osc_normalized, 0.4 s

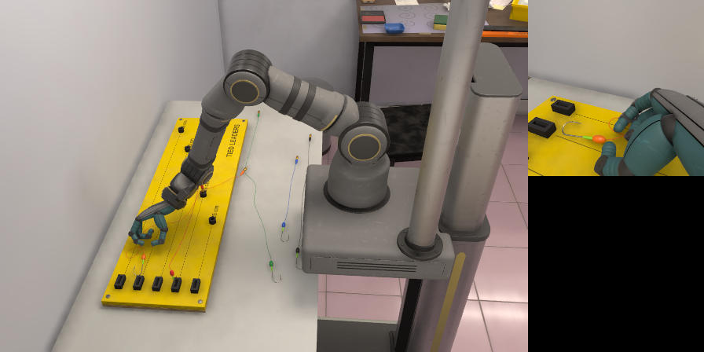R 541 97 40, 0 69 -72, 100 0 0, 8, tips 15 25 90, 15 54 91, 5 37 62. Base. Camera 147 923 935, 10 -77 -63, -99 -10 -4

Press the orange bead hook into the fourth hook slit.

[0.052, 0.113, -0.104, 0.000, 0.000, 0.212, 0.81, 0.000, 0.000, 0.000, 0.000, 0.000, 0.000, 0.000, 0.000, 0.000, 0.000, 0.000, 0.000]
